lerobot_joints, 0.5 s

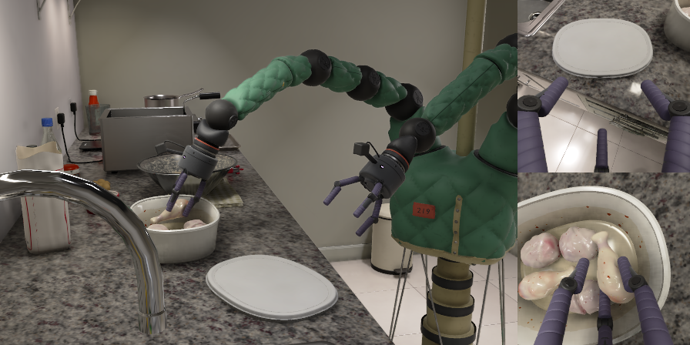R joints 14 62 -6 51 140 -44 22, 796 -434 73, 40 -28 -87, -33 -93 15, 42. L joints -13 15 74 42 117 -6 72, 724 -19 106, 73 -30 -62, -4 -92 40, 95. Torso joints 264. Camera 1681 467 466, -78 -58 -24, -59 81 -1
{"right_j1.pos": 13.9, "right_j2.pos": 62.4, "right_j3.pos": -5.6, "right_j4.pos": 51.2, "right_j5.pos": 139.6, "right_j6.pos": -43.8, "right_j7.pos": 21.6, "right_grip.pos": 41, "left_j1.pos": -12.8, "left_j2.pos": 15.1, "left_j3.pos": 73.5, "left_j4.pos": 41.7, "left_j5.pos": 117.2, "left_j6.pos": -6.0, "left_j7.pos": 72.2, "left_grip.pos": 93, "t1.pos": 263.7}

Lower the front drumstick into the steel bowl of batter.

{"right_j1.pos": 11.5, "right_j2.pos": 58.1, "right_j3.pos": -6.3, "right_j4.pos": 52.5, "right_j5.pos": 139.7, "right_j6.pos": -48.0, "right_j7.pos": 26.2, "right_grip.pos": 38, "left_j1.pos": -12.9, "left_j2.pos": 15.2, "left_j3.pos": 73.5, "left_j4.pos": 41.7, "left_j5.pos": 117.2, "left_j6.pos": -6.0, "left_j7.pos": 72.2, "left_grip.pos": 93, "t1.pos": 263.7}
